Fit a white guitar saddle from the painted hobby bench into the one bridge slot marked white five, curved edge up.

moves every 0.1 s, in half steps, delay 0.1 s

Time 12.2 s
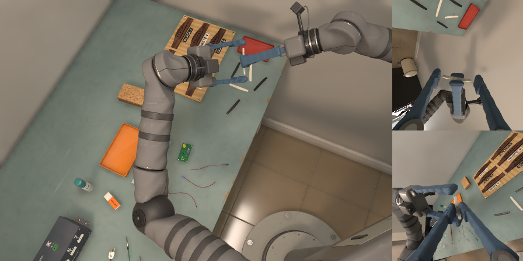C569 R512700376412548505543572555007e647696361 L512700376572555542496442581082e455698273

R502500501501528460500 L497498497500472538500
R502500501501528460500 L497498497498472537500
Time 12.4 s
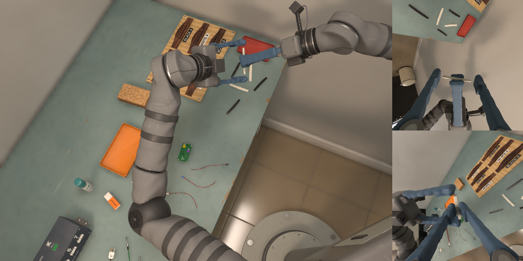C569 R512700376418557512554567551007e644690363 L512699376563562547496442581082e453695272

R503500503503528461500 L496498499498472537500
R503500503502524468500 L498498499499478530500
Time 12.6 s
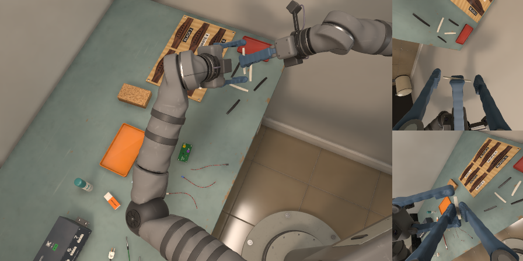C569 R512700376424563516562562548007e639684365 L511699376555567551496441581082e452693272

L500498500499486520500
R502500501500508490500 L500498500
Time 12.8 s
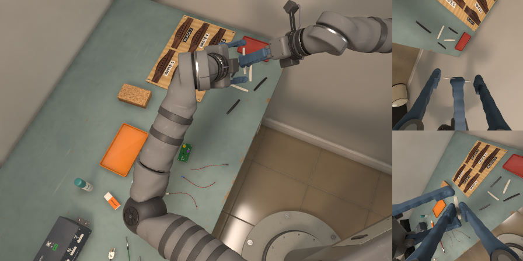C569 R512700376433570522572555543007e635678366 L511699376544572554496442581082e452690273

hold
hold
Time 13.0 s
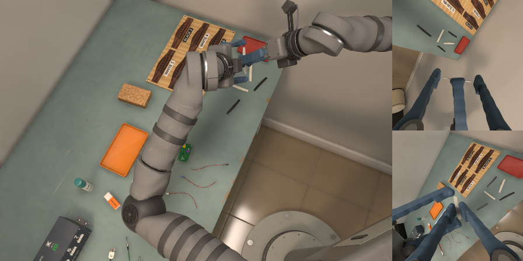C569 R512700376438574526576551540007e633675366 L511699376537574556496441581082e452688274

hold
L500500500500500500483
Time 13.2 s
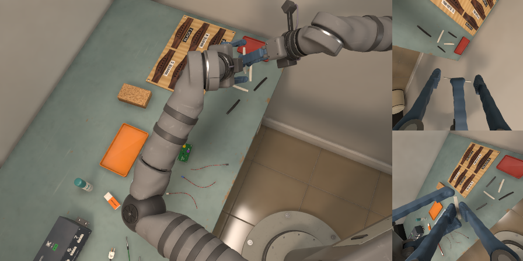C569 R512700376438574526577550540007e633675366 L511699376537575556496441581082e452688274

hold
hold
hold
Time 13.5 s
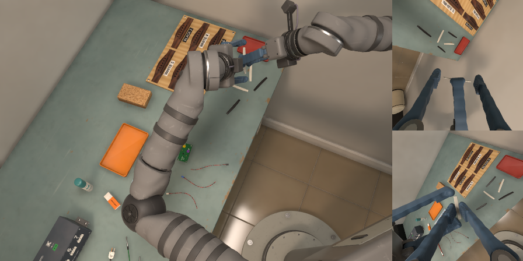C569 R512700376438574526577550540007e633675366 L511699376537575556496442581081e452688274

hold
hold
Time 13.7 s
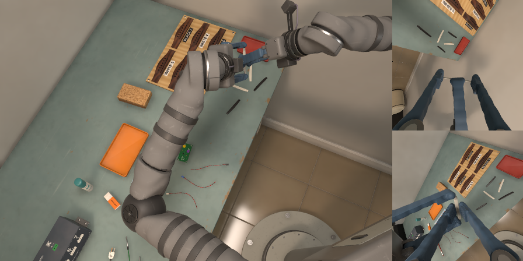C569 R512700376438574526577550540007e633675366 L511699376537574556496441581068e452688274

hold
hold
R500500500500500500514
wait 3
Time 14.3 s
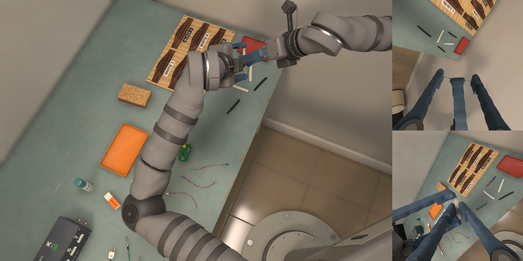C569 R512700376438574526577550540009e633675366 L511699376537574556496441581068e452688274

hold
hold
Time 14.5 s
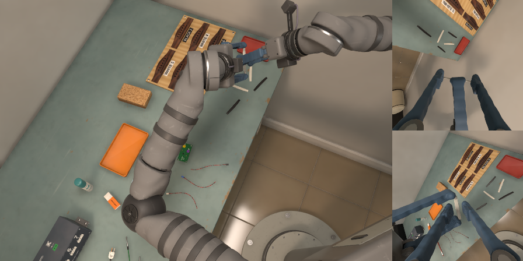C569 R512700376438574526577550540022e633675366 L511699376537575556496442581068e452688274

R507492498
R516480493
R530464488 L492512507497500507500
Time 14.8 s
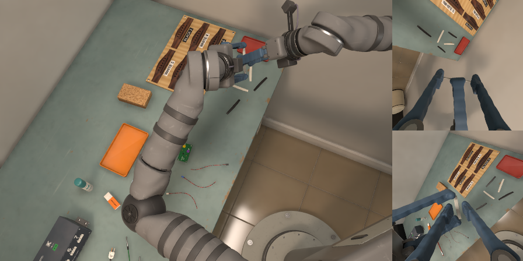C569 R513699376438574526577550540022e633675366 L511699376537575556496442581068e452688274

R541450481 L479532516492502519500
R543446481 L461558530488504531500
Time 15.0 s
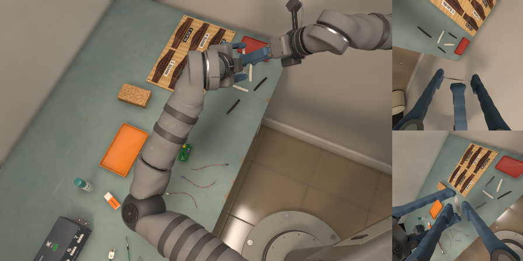C569 R515696375438574526577550540022e634673367 L510700376535576555497442581068e452688274

R539452483 L443578542484504539500
R527466489 L430590552483504543500
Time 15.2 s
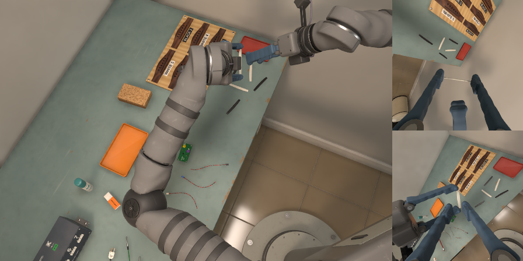C569 R519692374438574526577550540022e637671367 L507705379529580552503445583068e452685276

L425594558483504543500
R507492498 L422598558482504545493
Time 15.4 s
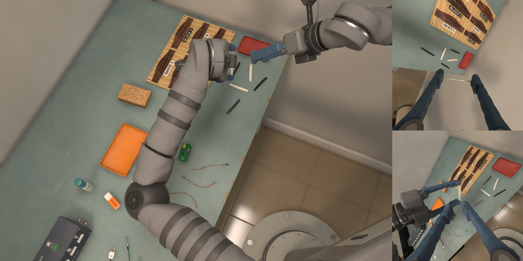C569 R521689373438574526577550540022e639669367 L502712383520586547510450586068e454683279

L422598558483504543500
L424598557485504544500
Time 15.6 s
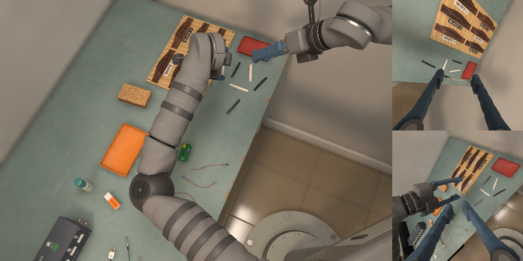C569 R522689372438574526577550540022e640669367 L496720388511590543517456588068e457681283

L425600555485504544500
L429602553484504546500
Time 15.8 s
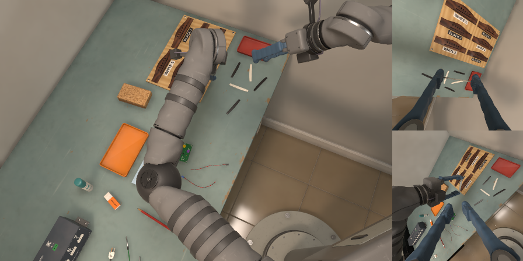C569 R522689372438574526577550540022e640668367 L490728392501592538523462590068e461680288

L433608551484506546500
L440612546484506546500e591508566
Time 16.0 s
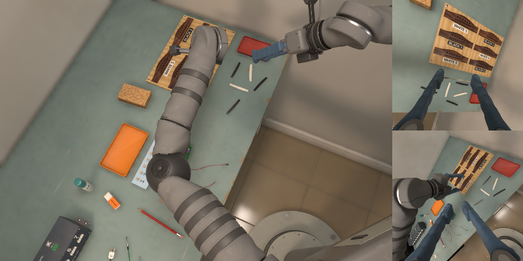C569 R522689372438574526577550540022e640668367 L484736397490594534528470591067e466679293

L446618539485506544500e602514564
L459610529485504544500e609518559
